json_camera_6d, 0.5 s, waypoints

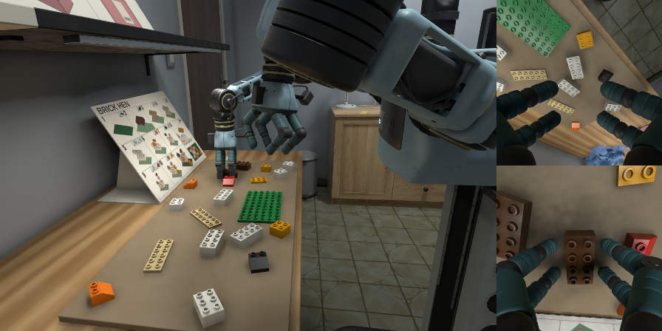R -66 17 972, 4 95 32, -4 32 -94, 45, tips 19 -31 131, 19 31 131, -19 31 131, -19 -30 131. L 39 -22 589, -11 97 23, 56 25 -79, 38, tips 19 27 111, 19 -27 112, -19 -27 112, -19 27 112. Base. Camera 1157, -4 -95 -32
{"right": {"position": [-0.066, 0.017, 0.972], "rotation": [0.998, -0.020, -0.054, -0.044, 0.324, -0.945], "gripper": 0.045, "thumb": [0.019, -0.031, 0.131], "index": [0.019, 0.031, 0.131], "middle": [-0.019, 0.031, 0.131], "ring": [-0.019, -0.030, 0.131]}, "left": {"position": [0.039, -0.022, 0.589], "rotation": [0.825, -0.042, 0.564, 0.555, 0.248, -0.794], "gripper": 0.038, "thumb": [0.019, 0.027, 0.111], "index": [0.019, -0.027, 0.112], "middle": [-0.019, -0.027, 0.112], "ring": [-0.019, 0.027, 0.112]}, "base": [0.000, 0.000, 0.000]}

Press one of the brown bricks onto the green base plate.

{"right": {"position": [-0.066, 0.012, 0.969], "rotation": [0.998, -0.020, -0.054, -0.044, 0.324, -0.945], "gripper": 0.012, "thumb": [0.019, -0.006, 0.124], "index": [0.019, -0.003, 0.118], "middle": [-0.019, -0.002, 0.118], "ring": [-0.019, 0.002, 0.118]}, "left": {"position": [-0.026, 0.014, 0.581], "rotation": [0.674, -0.138, 0.725, 0.737, 0.189, -0.649], "gripper": 0.038, "thumb": [0.019, 0.027, 0.111], "index": [0.019, -0.027, 0.112], "middle": [-0.019, -0.027, 0.112], "ring": [-0.019, 0.027, 0.111]}, "base": [0.000, 0.000, 0.000]}
